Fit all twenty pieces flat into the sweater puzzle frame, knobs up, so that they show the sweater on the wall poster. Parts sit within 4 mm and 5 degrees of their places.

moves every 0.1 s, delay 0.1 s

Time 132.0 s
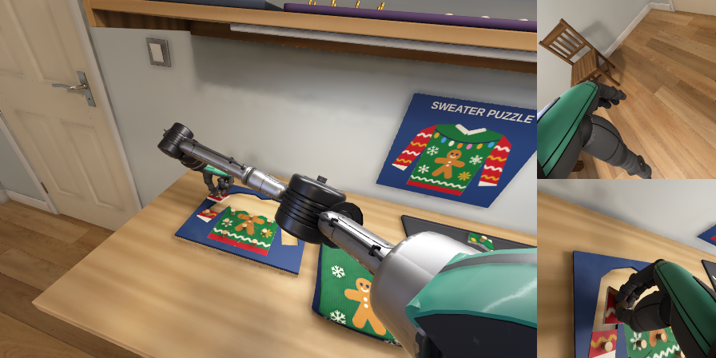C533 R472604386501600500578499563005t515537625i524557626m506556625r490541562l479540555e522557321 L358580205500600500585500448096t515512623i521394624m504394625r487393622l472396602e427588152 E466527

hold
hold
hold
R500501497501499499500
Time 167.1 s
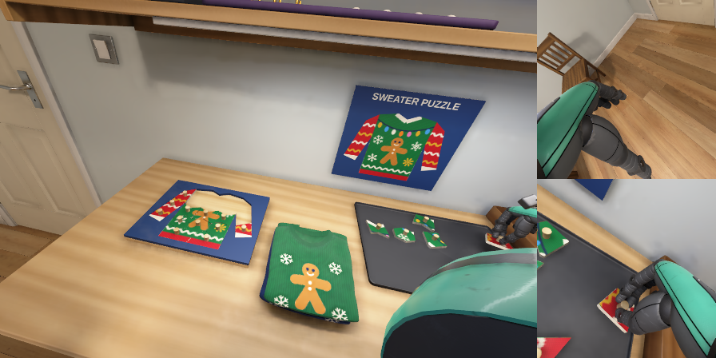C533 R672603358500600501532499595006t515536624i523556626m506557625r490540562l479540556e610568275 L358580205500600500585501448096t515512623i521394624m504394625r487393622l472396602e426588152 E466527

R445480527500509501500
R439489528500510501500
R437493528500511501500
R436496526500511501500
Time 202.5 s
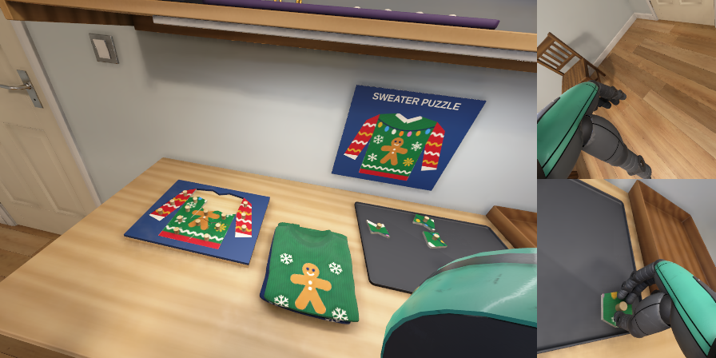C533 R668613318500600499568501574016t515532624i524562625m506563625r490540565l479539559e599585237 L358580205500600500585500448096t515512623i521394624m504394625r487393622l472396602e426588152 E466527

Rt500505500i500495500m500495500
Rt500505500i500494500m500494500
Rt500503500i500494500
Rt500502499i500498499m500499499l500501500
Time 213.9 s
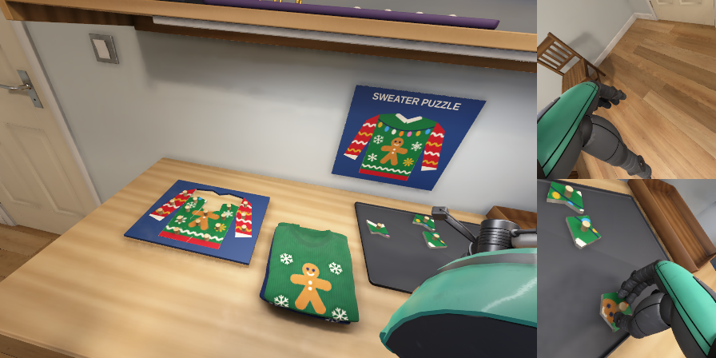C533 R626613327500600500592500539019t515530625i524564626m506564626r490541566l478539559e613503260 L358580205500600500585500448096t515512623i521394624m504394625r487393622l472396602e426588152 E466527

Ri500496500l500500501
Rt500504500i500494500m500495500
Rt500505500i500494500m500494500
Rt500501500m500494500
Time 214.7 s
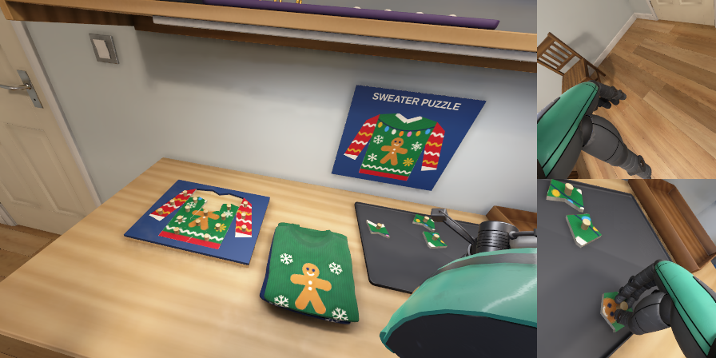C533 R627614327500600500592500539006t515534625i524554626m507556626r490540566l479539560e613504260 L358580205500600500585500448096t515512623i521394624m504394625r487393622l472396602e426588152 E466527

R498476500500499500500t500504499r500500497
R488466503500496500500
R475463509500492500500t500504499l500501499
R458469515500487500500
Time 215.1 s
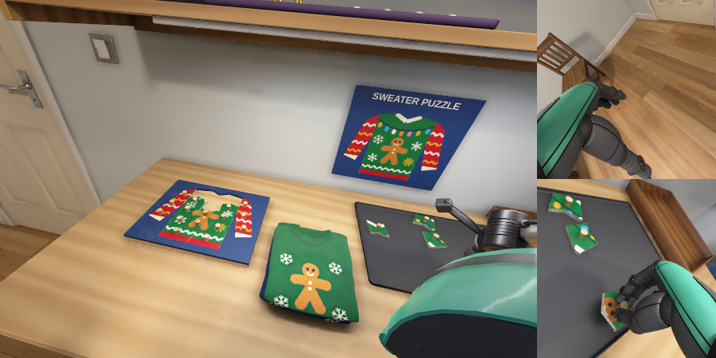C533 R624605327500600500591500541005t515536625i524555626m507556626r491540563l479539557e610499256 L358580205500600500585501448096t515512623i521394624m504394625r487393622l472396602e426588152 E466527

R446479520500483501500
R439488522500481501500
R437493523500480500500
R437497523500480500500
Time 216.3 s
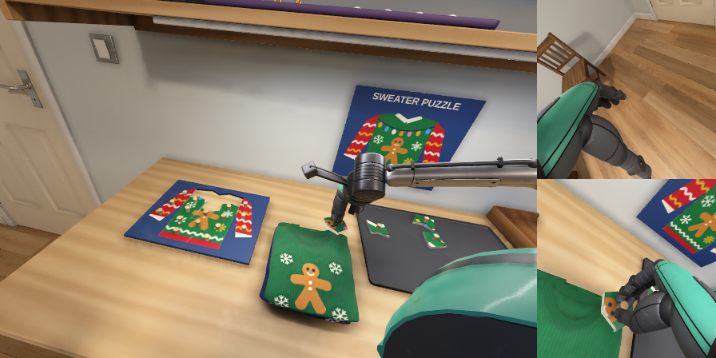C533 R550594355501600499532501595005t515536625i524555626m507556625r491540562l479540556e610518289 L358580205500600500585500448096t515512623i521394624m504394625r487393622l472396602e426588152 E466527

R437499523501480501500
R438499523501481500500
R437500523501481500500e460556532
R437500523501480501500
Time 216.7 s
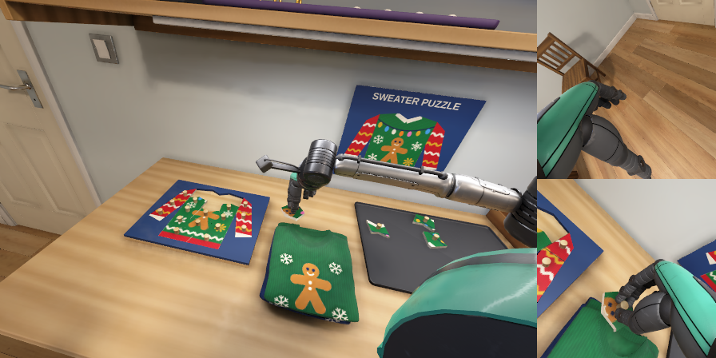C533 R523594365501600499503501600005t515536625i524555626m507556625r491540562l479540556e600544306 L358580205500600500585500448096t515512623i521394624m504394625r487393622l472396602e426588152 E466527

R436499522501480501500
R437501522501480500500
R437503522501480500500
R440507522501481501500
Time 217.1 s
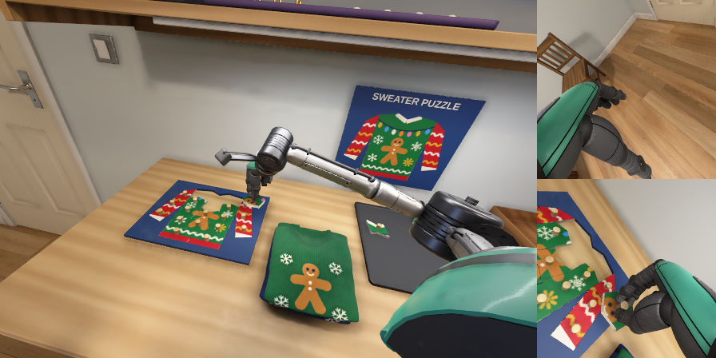C533 R496595375501600498474502597005t515536625i524555626m507556625r491540562l479540556e579560317 L358580205500600500585500448096t515512623i521394624m504394625r487393622l472396602e426588152 E466527

R445510520501483501500
R455514517501486501500
R466518513502489501500
R481519508502494501500
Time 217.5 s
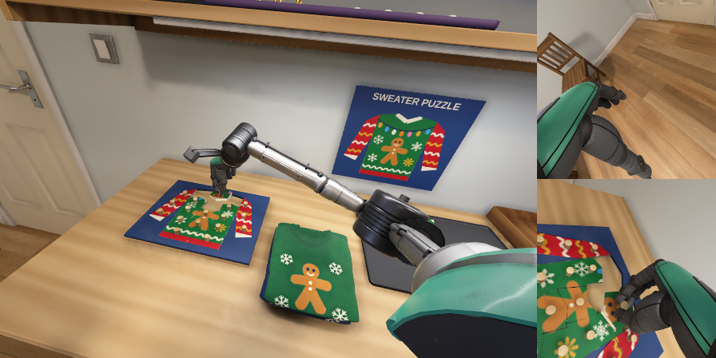C533 R472599383501600497451503587005t515536625i524555626m507556625r491540562l479540556e557565323 L358580205500600500585500448096t515512623i521394624m504394625r487393622l472396602e427588152 E466527

R493517504
R500511501
hold
hold
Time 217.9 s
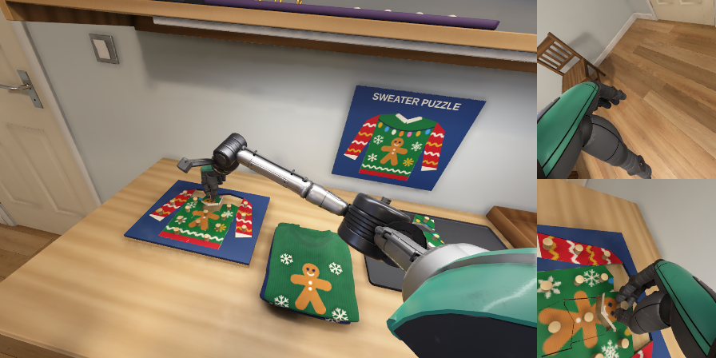C533 R467606385500600499446501584005t515536625i524555626m507556625r491540562l479540556e553567322 L358580205500600500585500448096t515512623i521394624m504394625r487393622l472396602e426588152 E466527

R500500501500499500500
hold
hold
R500504500502498502500
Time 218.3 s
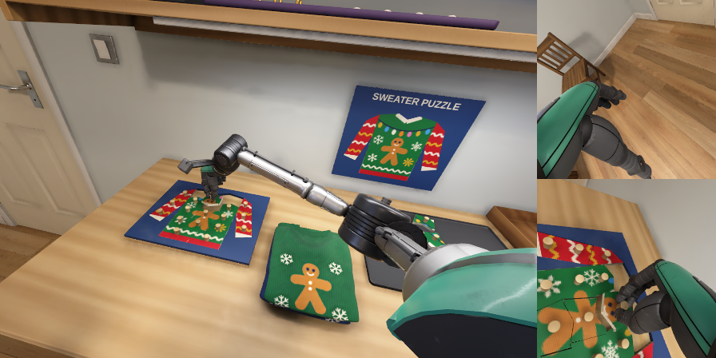C533 R467606385500600499445501584005t515536625i524555626m507556625r491540562l479540556e553567322 L358580205500600500585500448096t515512623i521394624m504394625r487393622l472396602e427588152 E466527

R499509501504496504500
R500510501
R500507500e503500500
R500506500
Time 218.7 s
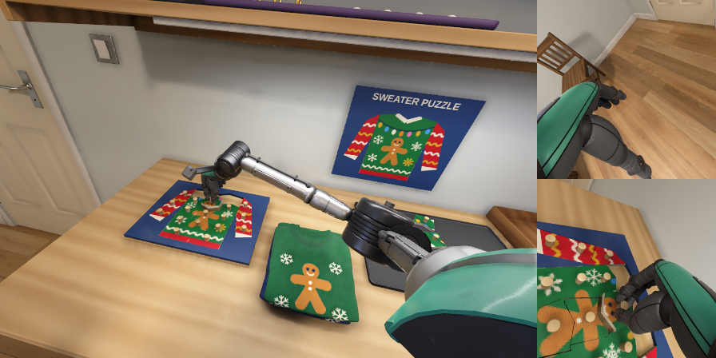C533 R467609386497600502442496582005t515536625i524555626m507556625r491540562l479540556e555568321 L358580205500600500585500448096t515512623i521394624m504394625r487393622l472396602e426588152 E466527

R500504500
R500504499500499500500
R500504499
R500505500
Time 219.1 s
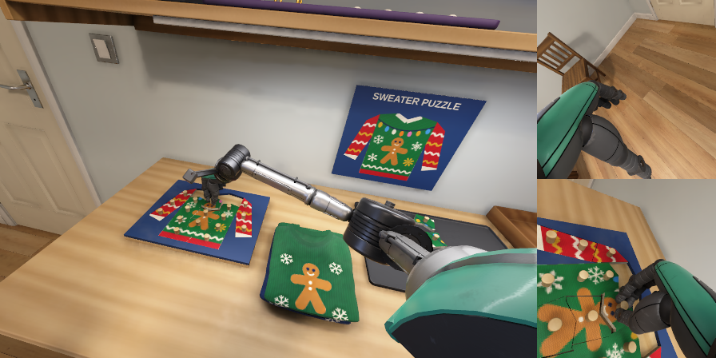C533 R467611386497600502442496581005t515536625i524555626m507556625r491540562l479540556e555568321 L358580205500600500585500448096t515512623i521394624m504394625r487393622l472396602e426588152 E466527

R500504500
R500503499
R500502498
hold
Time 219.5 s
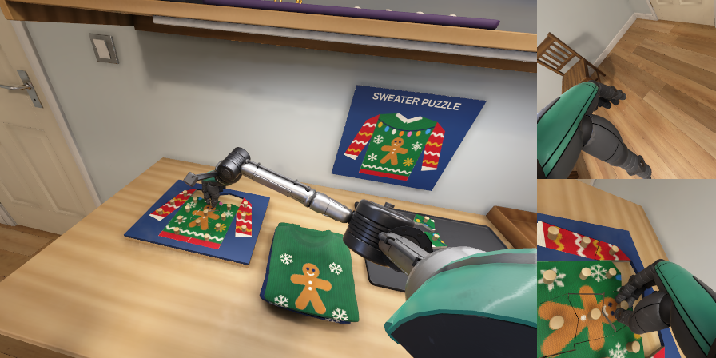C533 R467613386497600502442496581005t515536625i524555626m507556625r491540562l479540556e555569321 L358580205500600500585500448096t515512623i521394624m504394625r487393622l472396602e426588152 E466527

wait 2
Rt500502500i500499500m500499500
Rt500499500i500500501m500499500
Ri500501500m500501500
Rt500498500i500502500m500502500
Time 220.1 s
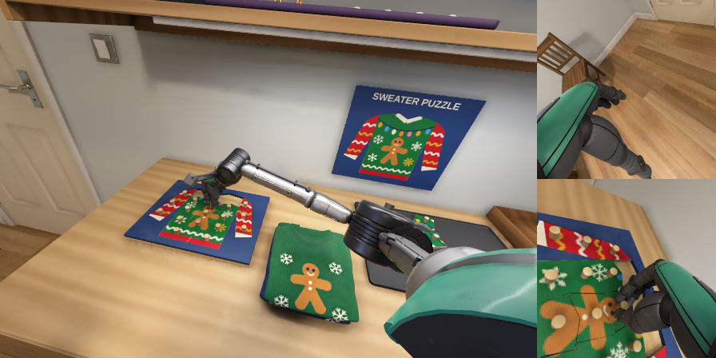C533 R467613385497600502442496581006t515536625i524556626m507557626r491540562l479540556e555569321 L358580205500600500585500448096t515512623i521394624m504394625r487393622l472396602e426588152 E466527

Rt500498500i500504500m500503500
Rt500496500i500503500m500503500
Rt500491500i500508500m500507500r500500501l500500501
Rt500490500i500507499r500500502l500500502
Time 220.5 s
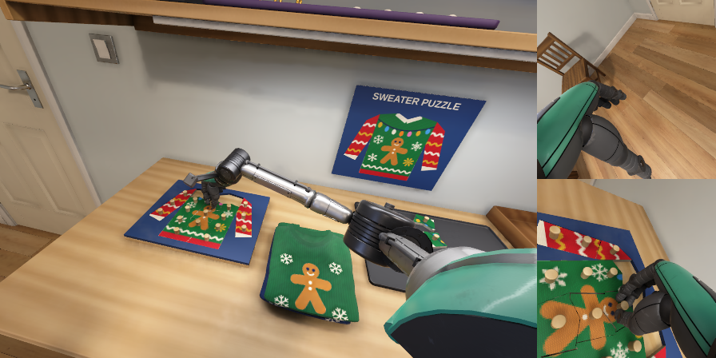C533 R467614385497600502442496581011t515534624i524559626m507560626r491540562l479540556e555569321 L358580205500600500585500448096t515512623i521394624m504394625r487393622l472396602e426588152 E466527

Rt500491500i500505499l500499502
Rr500500502l500499502
Rr500500502
Rl500500501
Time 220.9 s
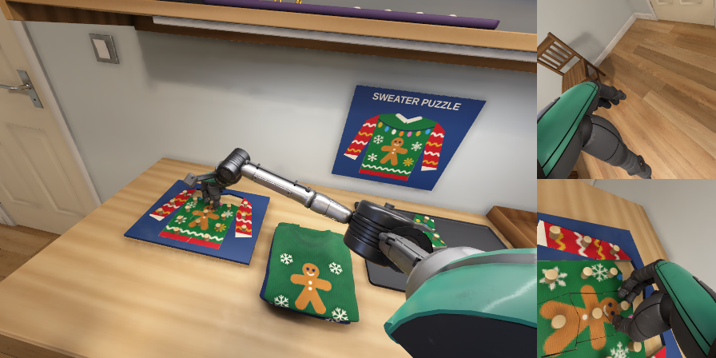C533 R467614385497600502442496581026t515525624i524565625m507565626r491540565l479539558e555569321 L358580205500600500585500448096t515512623i521394624m504394625r487393622l472396602e426588152 E466527

R500493500
R501482500t499500500
R509471500500501500500t500503500
R522465500500503500500t500504500
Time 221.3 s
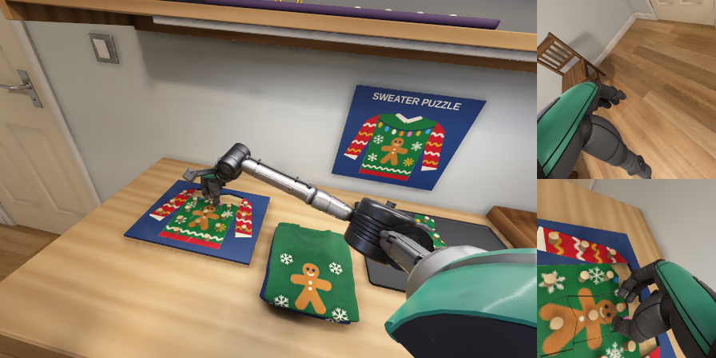C533 R467609385497600502442496581027t515524624i524565625m507566626r491540566l478539559e556568321 L358580205500600500585500448096t515512623i521394624m504394625r487393622l472396602e427588152 E466527

R539467500499505500500t500504500
R555475500499507500500
R565484500499508500500
R568491500499508500500e556478484
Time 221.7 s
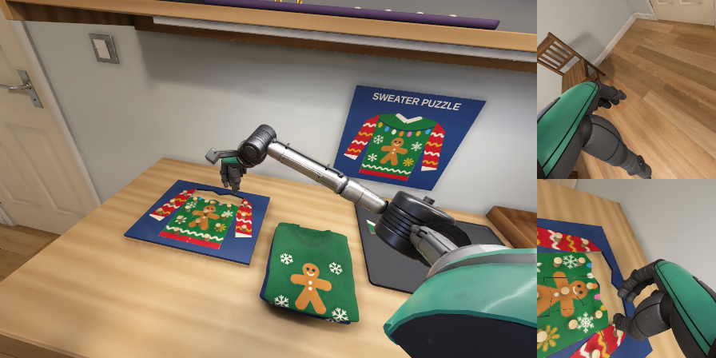C533 R485596385497600503449496586023t515528624i524565625m507566626r491540566l478539559e569563320 L358580205500600500585500448096t515512623i521394624m504394625r487393622l472396602e426588152 E466527

R569496500499508499500
R569498499499508499500
R569500499499508500500
R569500500499509500500
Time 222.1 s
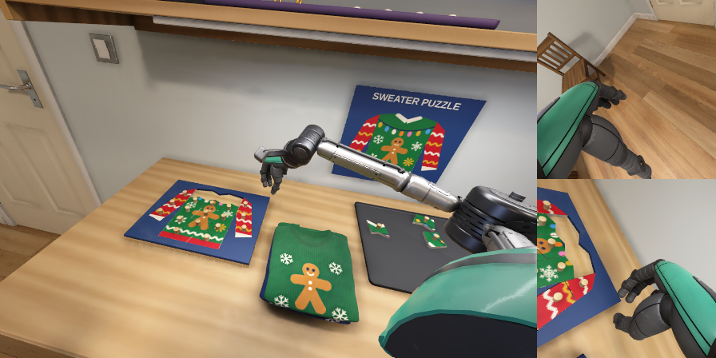C533 R514594384497600503459497591022t515528624i524565625m507566626r491540566l478539559e592553312 L358580205500600500585500448096t515512623i521394624m504394625r487393622l472396602e426588152 E466527

R569500500498509499500
R568500500499508499500
R568500499499508500500e518452471
R568500499499508500500
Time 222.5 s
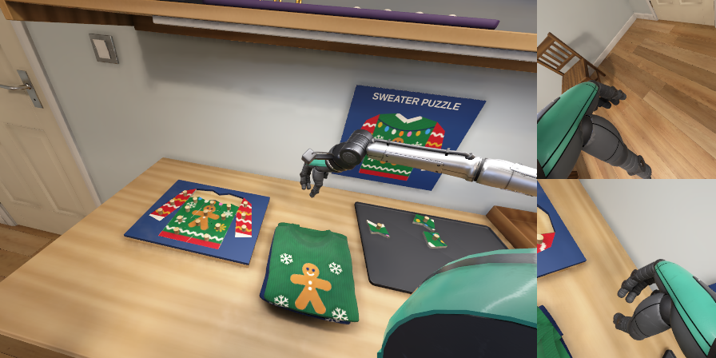C533 R544595384498600502471498596022t515528624i524565625m507566626r491540566l478539559e606532299 L358580205500600500585500448096t515512623i521394624m504394625r487393622l472396602e426588152 E466527

R569500500499509500500
R569501500499509499500
R569500500499508499500
R568500500499508499500
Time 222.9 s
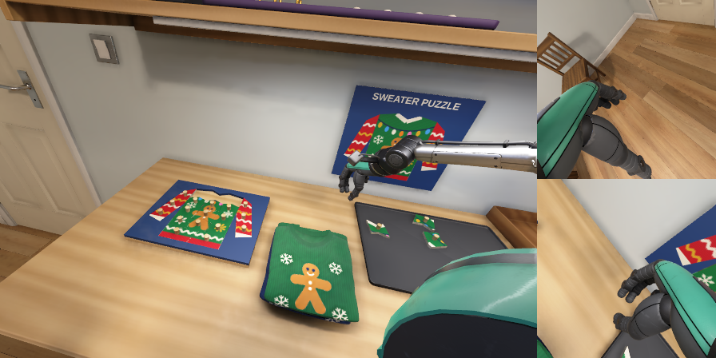C533 R573595384499600501484499599022t515528624i524565625m507566626r491540566l478539559e610517289 L358580205500600500585500448096t515512623i521394624m504394625r487393622l472396602e426588152 E466527

R568500500500508499500
R568500500500508499500
R568501499499509500500
R568503499499509500500
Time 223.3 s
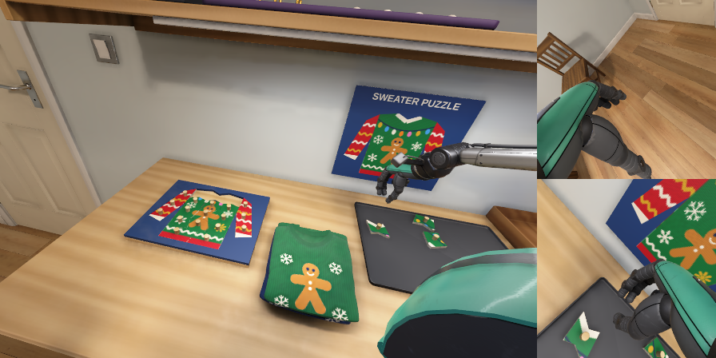C533 R602595383499600501496499600022t515528624i524565625m507566626r491540566l478539559e612513282 L358580205500600500585500448096t515512623i521394624m504394625r487393622l472396602e426588152 E466527

R566506500500508499500
R563510500500508499500
R554515500500507499500
R543519500500505499500
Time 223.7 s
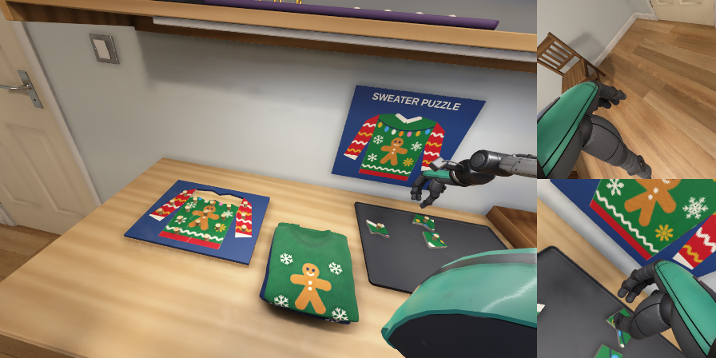C533 R630598383499600500508500600022t515528624i524565625m507566626r491540566l478539559e614520281 L358580205500600500585500448096t515512623i521394624m504394625r487393622l472396602e426588152 E466527

R528521500500503499500
R514520500500502499500
R504514500
R501506500
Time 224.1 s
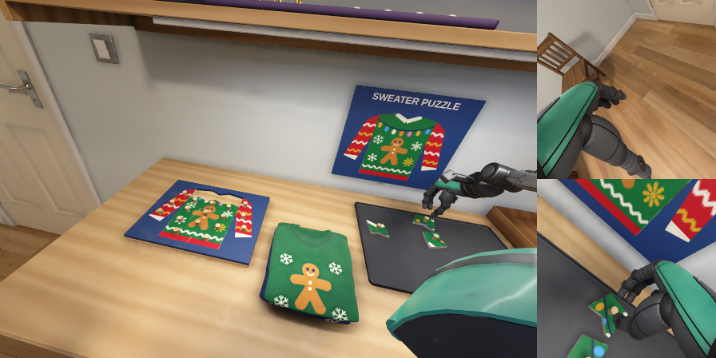C533 R641606383499600500512500599022t515528624i524565625m507566626r491540566l478539559e614527285 L358580205500600500585500448096t515512623i521394624m504394625r487393622l472396602e426588152 E466527

R500501500
hold
hold
R502507500
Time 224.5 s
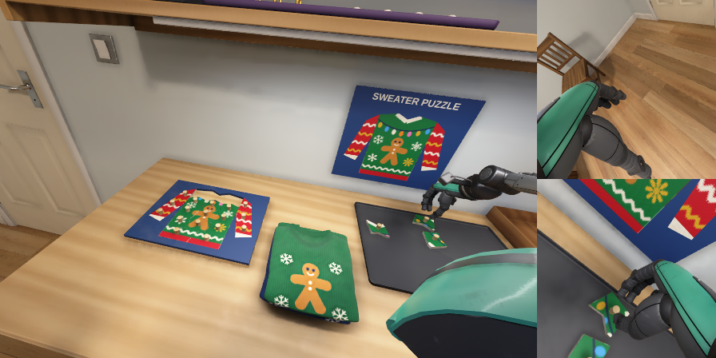C533 R641607383500600500512500599022t515528624i524565625m507566626r491540566l478539559e614527285 L358580205500600500585500448096t515512623i521394624m504394625r487393622l472396602e426588152 E466527

R503514500
R502515501
R500512501t500502500i500497500m500497499
R500508500i500499500
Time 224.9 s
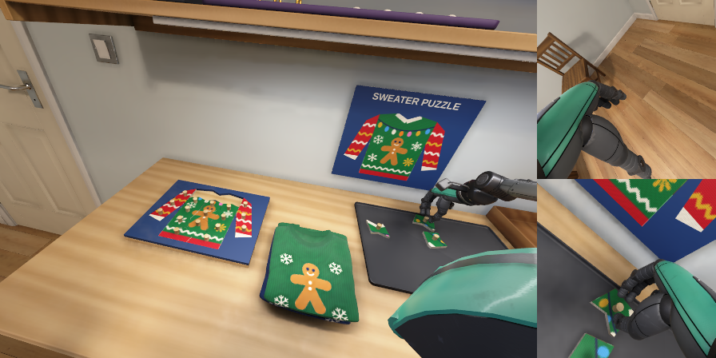C533 R641612383500600500512500599022t515528624i524565625m507566626r491540566l478539559e613530287 L358580205500600500585500448096t515512623i521394624m504394625r487393622l472396602e426588152 E466527

R500505499t500503499i499498499r499500498l500500499
Rt500504500i500496500m500496500r499500500l500500501
R500501500m500496500
Rm500496500r500500501
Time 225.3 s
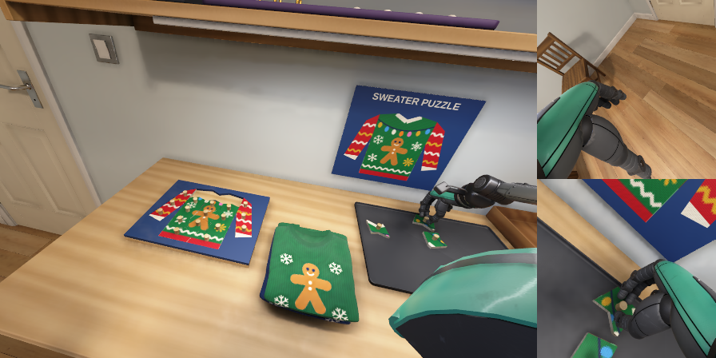C533 R642614383500600500513500599016t515531624i523562625m507562625r490540565l478539559e613531288 L358580205500600500585500448096t515512623i521394624m504394625r487393622l472396602e426588152 E466527

Rt500504500i500495500m500495500l501500500
Rt500504500i500495500m500495500
Rt500504500i500495500m500495500
Rt500501500i499499500m499499500
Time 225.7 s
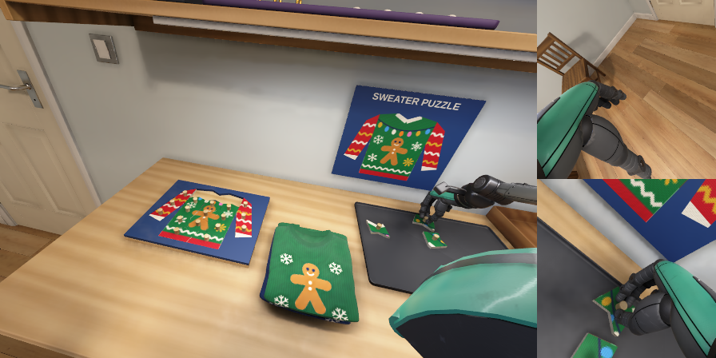C533 R642614383500600500512500599008t515534625i524557626m507557626r490540566l479539560e613531288 L358580205500600500585500448096t515512623i521394624m504394625r487393622l472396602e426588152 E466527

Rt500504499i499499499m499499499r500500499l500500499
Rr500500498l500500498
R500498500t500506498i500497499m500497499r500500497l500500497
R500488500
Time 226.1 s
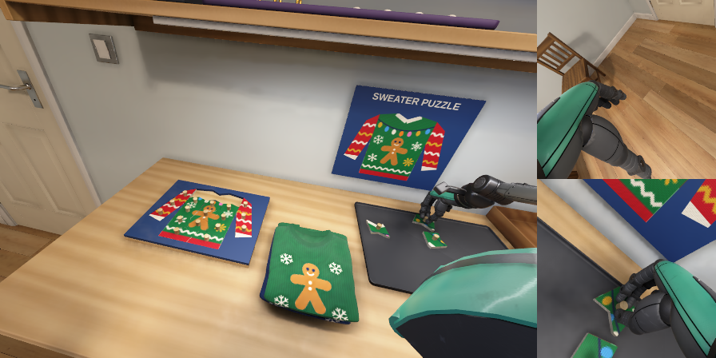C533 R642614383500600500512500599007t515535625i524557625m506556625r490540565l479539559e613531288 L358580205500600500585500448096t515512623i521394624m504394625r487393622l472396602e426588152 E466527

R497476500
R486466500500499500500
R473463501500498500500t500504499i499497499m500497499r500501499l500501499
R456468503500497500500
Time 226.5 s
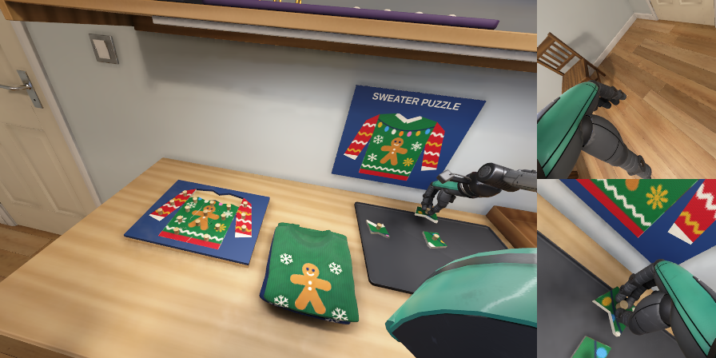C533 R637603383500600500512500599005t515536624i524556626m506556626r490540563l479539557e614526285 L358580205500600500585501448096t515512623i521394624m504394625r487393622l472396602e426588152 E466527

R442478505499496500500
R434487506499495500500
R432493506500495501500
R432497505500495501500
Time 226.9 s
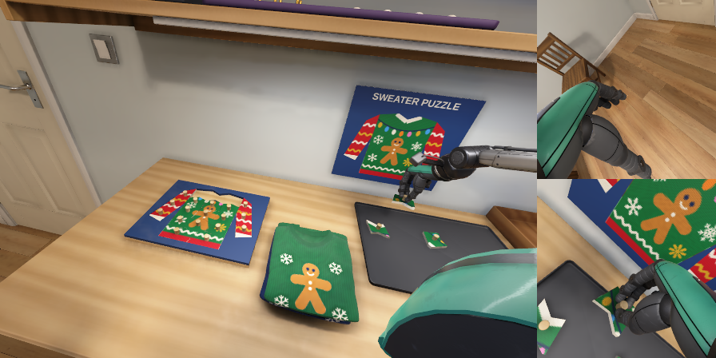C533 R613595385501600500505500600005t515536624i524556625m506555626r490541562l478540556e613517283 L358580205500600500585500448096t515512623i521394624m504394625r487393622l472396602e427588152 E466527

R433499505500495501500
R433499505500495501500
R433499506500495501500
R433499506500495501500
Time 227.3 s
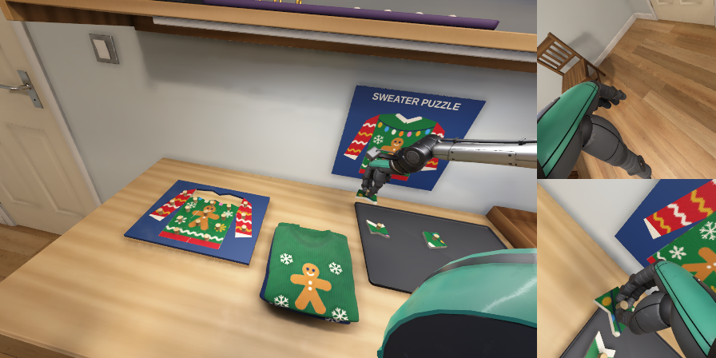C533 R584595388500600500498500600005t515536624i524556625m506555626r490541562l478540556e610516288 L358580205500600500585500448096t515512623i521394624m504394625r487393622l472396602e426588152 E466527

R432500506500495501500
R433500506500495500500
R433500505500495500500
R433499505500495500500
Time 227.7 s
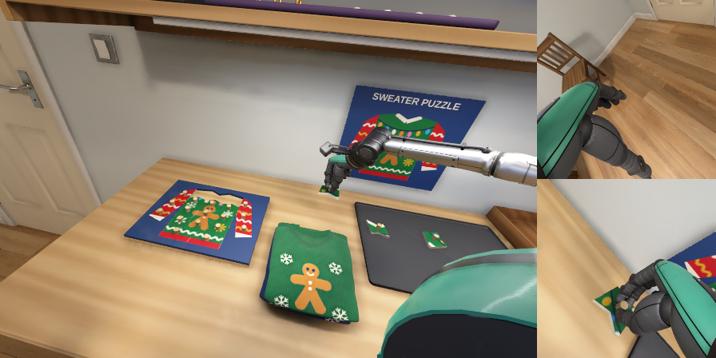C533 R558595390500600500491500600005t515536624i524556625m506555626r490541562l478540556e607528297 L358580205500600500585500448096t515512623i521394624m504394625r487393622l472396602e426588152 E466527

R433499506501495500500
R433499506501495500500
R432499505500495501500
R432500505500495500500e450531526
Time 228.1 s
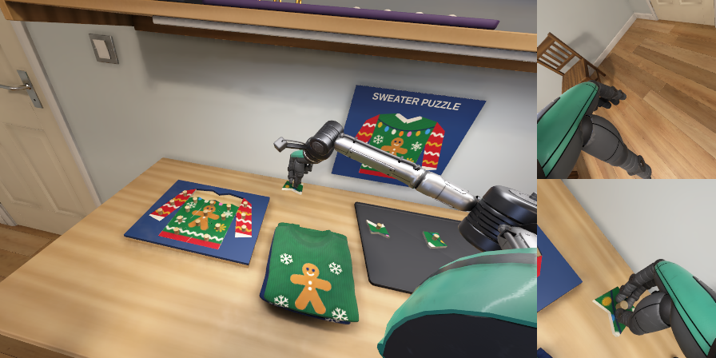C533 R530595393500600500484500599005t515536624i524556625m506555626r490541562l478540556e595551310 L358580205500600500585500448096t515512623i521394624m504394625r487393622l472396602e426588152 E466527

R432500505501495500500e447522524
R431499505501494500500e444516521
R432500505500494500500e442510517
R433501505500495500500e441505513
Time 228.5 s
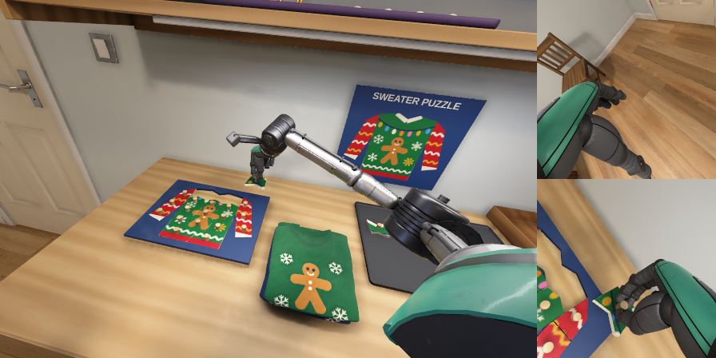C533 R497594396500600499475501597005t515536624i524556625m506555626r490541562l478540556e572561320 L358580205500600500585500448096t515512623i521394624m504394625r487393622l472396602e426588152 E466527

R433503505501495501500e441501509
R435507504501495501500e442498505
R440511504501496501500e445495501
R452516504501497500500
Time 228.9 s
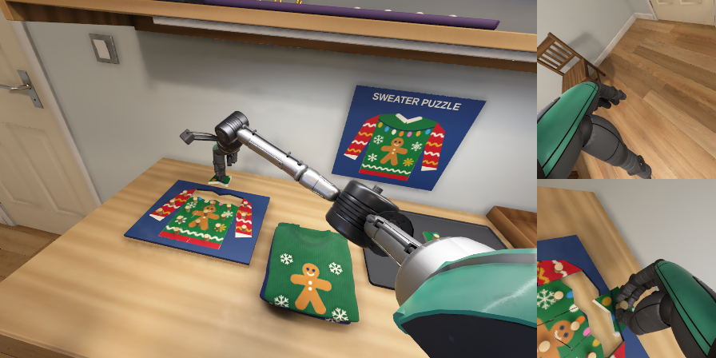C533 R469597398500600499468501595005t515536624i524556625m506555626r490541562l478540556e547562324 L358580205500600500585500448096t515512623i521394624m504394625r487393622l472396602e427588152 E466527

R465520503501497500500
R480521502
R492519502
R500513502
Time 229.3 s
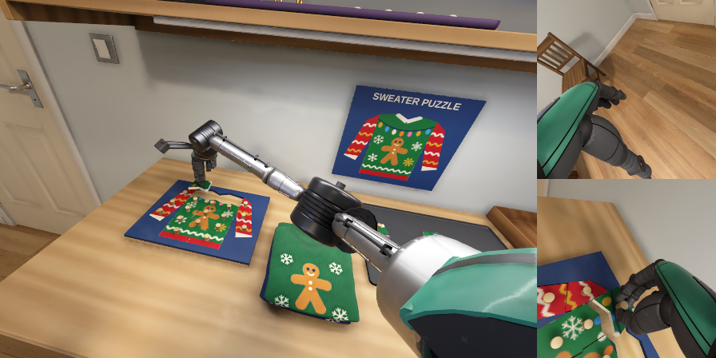C533 R456604399501600499465501594005t515536624i524556625m506555626r490541562l478540556e530560323 L358580205500600500585500448096t515512623i521394624m504394625r487393622l472396602e427588152 E466527

hold
R501501500
hold
R501501500501500500500
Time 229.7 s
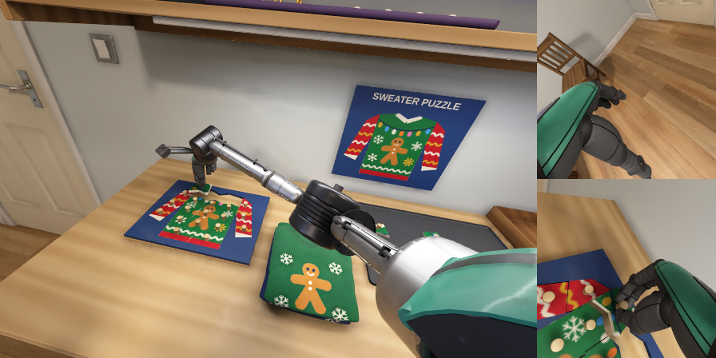C533 R456607400500600500465500594005t515536624i524556625m506555626r490541562l478540556e529561322 L358580205500600500585500448096t515512623i521394624m504394625r487393622l472396602e426588152 E466527

R501504500504501501500
R501508500507501501500
R501509500
R501507500
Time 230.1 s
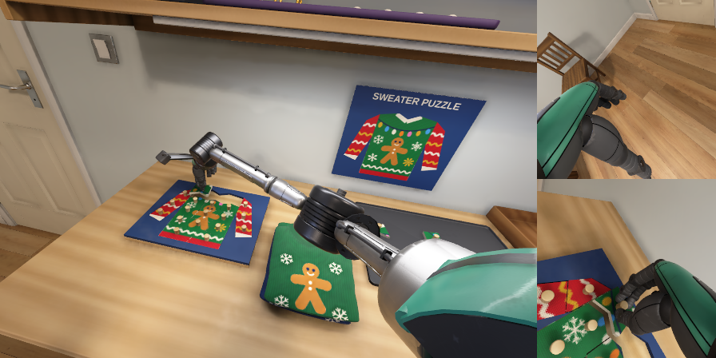C533 R456609400500600506466494594005t515536624i524556625m506555626r490541562l478540556e531564322 L358580205500600500585500448096t515512623i521394624m504394625r487393622l472396602e426588152 E466527

R500505499
R500505499
R500504500
R500504500
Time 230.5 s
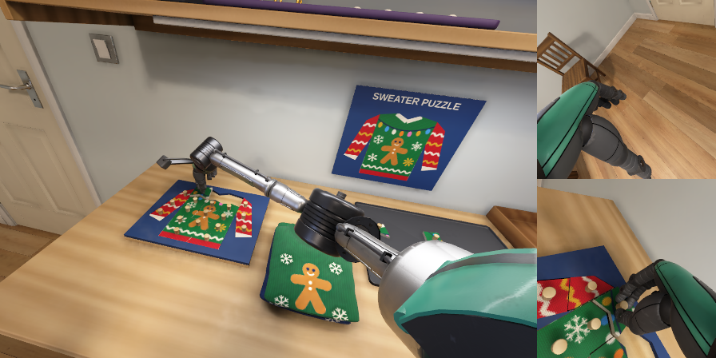C533 R456611400500600506466494594005t515536624i524556625m506555626r490541562l478540556e532565321 L358580205500600500585500448096t515512623i521394624m504394625r487393622l472396602e426588152 E466527

R500504500
R500504500
R499503500
hold
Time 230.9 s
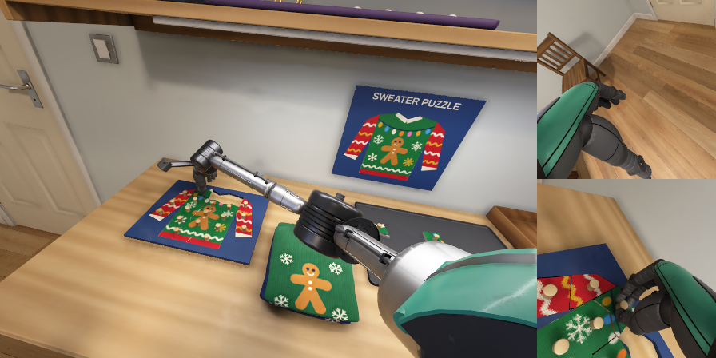C533 R456613400499600506466494594005t515536624i524556625m506555626r490541562l478540556e531565321 L358580205500600500585500448096t515512623i521394624m504394625r487393622l472396602e426588152 E466527

hold
R500500500
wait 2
Rt500502500i500498500m500499500
Rt501500500i500500501m500499500
Rt500499500i500501500m500501500
Rt500498500i500502500m500502500
Rt500498500i500503500m500503500
Rt500497500i500503500m500503500
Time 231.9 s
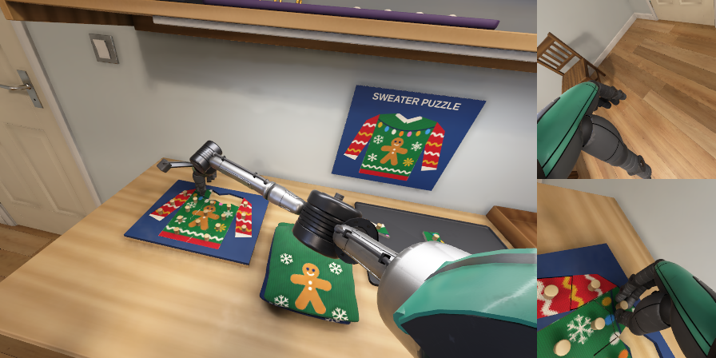C533 R455613400499600506466494594007t515535624i524557626m506556626r490541562l478540556e531565321 L358580205500600500585500448096t515512623i521394624m504394625r487393622l472396602e426588152 E466527

Rt500491500i500507500m500509500r500500502l500500501
Rt500490500i500506499l500500502
Rt500490500m500506499r500499503
Rt500493500r500500502
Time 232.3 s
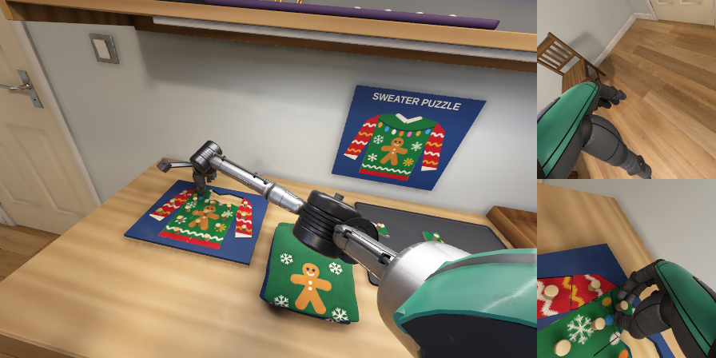C533 R455613400499600506466494594020t515529624i524563626m506564626r490541563l478540557e531565321 L358580205500600500585500448096t515512623i521394624m504394625r487393622l472396602e426588152 E466527

R501494500r500500502l500500501
R501483500r500500501
R508471499t500502500
R520465496500499500500t500505500l501499501
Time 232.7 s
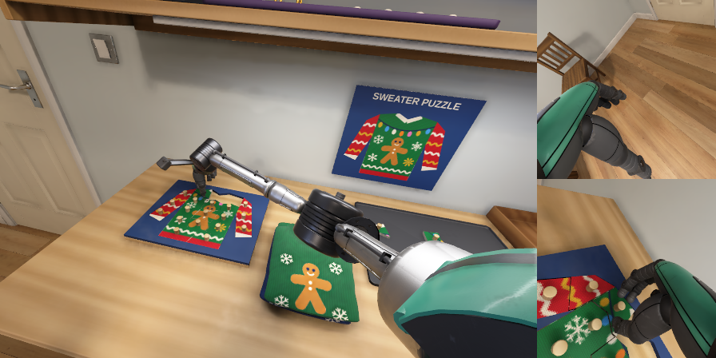C533 R456610400500600506466494594028t515522624i524565625m506566625r490541566l478540558e532565321 L358580205500600500585500448096t515512623i521394624m504394625r487393622l472396602e427588152 E466527

R537467493500497500500t500506500
R553475490499496500500m500499500e559498504
R563484489499495500500
R567490488499495499500
